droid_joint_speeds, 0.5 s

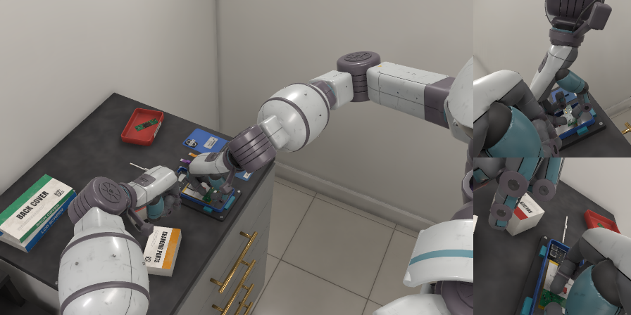R joints 85 36 -76 120 32 -96 83, 646 -31 924, -2 0 -100, 99 -12 -2, 5, tips 24 39 133, 27 73 136, 9 55 86. L joints 96 50 -79 98 124 -56 -55, 673 83 996, -9 -28 -96, -3 96 -28, 0, tips 30 -55 100, 26 -61 154, 8 -54 93. Torso joints 478. Base. Camera 218 628 1911, 32 -60 -73, -88 -47 0

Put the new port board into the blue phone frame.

[-0.02, 0.00, -0.01, -0.01, -0.02, 0.02, 0.00, 1.00, 0.000, 0.000, 0.000, 0.000, 0.000, 0.000, 0.000, 0.000, 0.000, 0.00, 0.00, 0.00, 0.00, 0.00, 0.00, 0.00, 1.00, 0.000, 0.000, 0.000, 0.000, 0.000, 0.000, 0.000, 0.000, 0.000, 0.000, 0.000, 0.000, 0.000]
